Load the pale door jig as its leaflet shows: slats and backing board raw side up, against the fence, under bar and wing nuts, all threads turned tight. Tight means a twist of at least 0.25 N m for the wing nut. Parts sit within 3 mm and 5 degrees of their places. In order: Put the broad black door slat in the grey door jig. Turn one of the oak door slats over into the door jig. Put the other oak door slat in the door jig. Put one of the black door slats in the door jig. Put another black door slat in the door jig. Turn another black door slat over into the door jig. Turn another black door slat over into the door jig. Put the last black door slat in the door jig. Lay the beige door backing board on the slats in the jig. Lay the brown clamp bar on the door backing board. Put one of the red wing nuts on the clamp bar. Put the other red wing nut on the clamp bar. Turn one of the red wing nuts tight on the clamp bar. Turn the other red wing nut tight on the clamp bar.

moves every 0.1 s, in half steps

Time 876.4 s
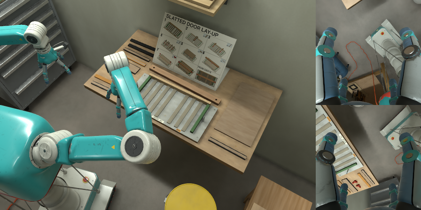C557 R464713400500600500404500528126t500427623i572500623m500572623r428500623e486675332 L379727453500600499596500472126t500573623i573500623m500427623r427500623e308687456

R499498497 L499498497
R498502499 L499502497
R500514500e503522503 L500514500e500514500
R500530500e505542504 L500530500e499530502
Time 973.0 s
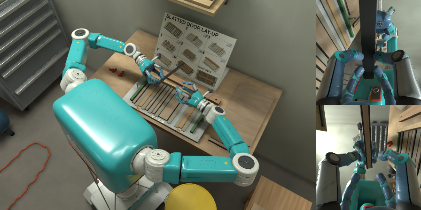C557 R523753443432500573448571452049t500469623i531500623m500532623r469500623e574735335 L500755453565517426558426534026t500520621i520500621m500481621r480500621e396743519

L524496419458494482500
L514496452475496487500
L506496476488498493500
hold
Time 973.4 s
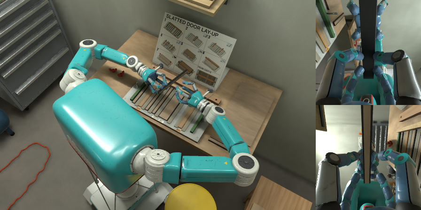C557 R523753443432500573448571452049t500469623i531500623m500532623r469500623e574735335 L503754444568500427551429548026t500520621i520500621m500481621r480500621e402759516

L498498499500500500500
hold
L498498499
hold
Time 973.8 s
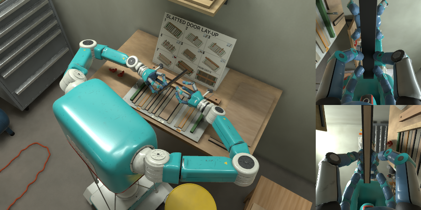C557 R523753443432500573448571452049t500469623i531500623m500532623r469500623e574735335 L503754444568500427552429548026t500520621i520500621m500481621r480500621e402759516

L497498497
R496498498
hold
hold
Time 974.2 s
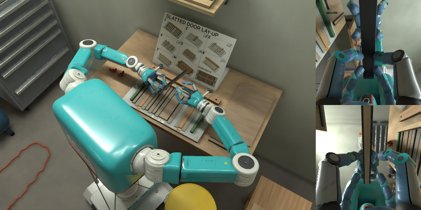C557 R523753443432500573448571452049t500469623i531500623m500532623r469500623e574735335 L502754444568500427552429548026t500520621i520500621m500481621r480500621e402759516

R491496505
R480496511 Li474501484r526501485
R470494520 Li474501484r526501485
R463494526 Li474501484m501525486r526501485
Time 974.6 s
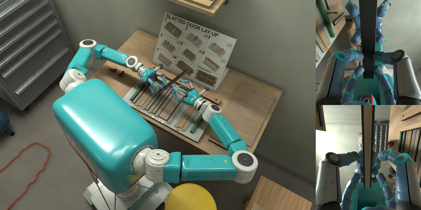C557 R518753446432500573448571452049t500469623i531500623m500532623r469500623e574736338 L502754444568500427552429548026t500520621i520500621m500481621r480500621e402759516

R465494526 Li474501484m501525486r526501485
R473496523499502502500 Li474501484m501525486r526501485
R482496516 Li474501484m501525486r526501485
R490498509500500500500 Li474501484m501525486r526501485
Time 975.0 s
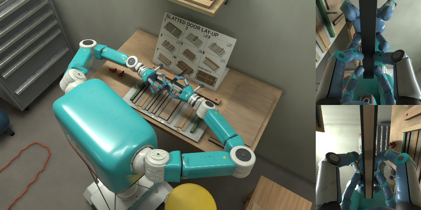C557 R513752451432499573447570452049t500469623i531500623m500531623r469500623e574739344 L502754444568500427552429548026t500520621i520500621m500481621r480500621e402759516

Li474501484m501525486r526501485
Li474501484m501525486r526501485
Li474501484m501525486r526501485
Li474501484m501525486r526501485
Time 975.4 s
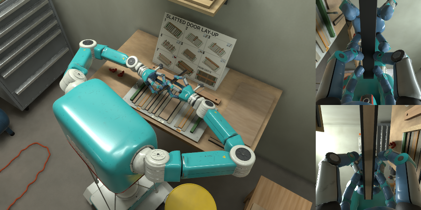C557 R513752451432500573448570452049t500469623i531500623m500531623r469500623e574739345 L502754444568500427552429548026t500520621i520500621m500481621r480500621e402759516

Rt500503500i496500500m500496500r505500500 Li474501484m501525486r526501485
R498496499t500511500i488500500m500488500r512500500 Li474501484m501525486r526501485
Rt500511500i488500500m500488500r512500500 Li474501484m501525486r526501485
Rt500503500i496500499m500496499r504500499 Li474501484m501525486r526501485
